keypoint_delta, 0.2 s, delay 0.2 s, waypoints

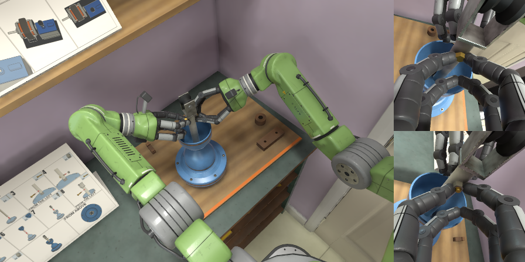R -74 627 495, -89 41 -20, -42 -58 69, 8, tips 18 -12 146, 18 12 146, -18 6 143, -18 -5 143. L -118 628 454, 82 52 25, 49 -38 -79, 6, tips 17 11 146, 18 -11 146, -18 -6 145, -18 3 145. Base. Camera 1786, -10 82 57, 99 12 0

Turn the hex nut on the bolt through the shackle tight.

R489492519527507455530535451t501512495i500482492m500488495r500511495 L511497482469520550474499543t501472484i501540471m500536473r500463471 B500500500
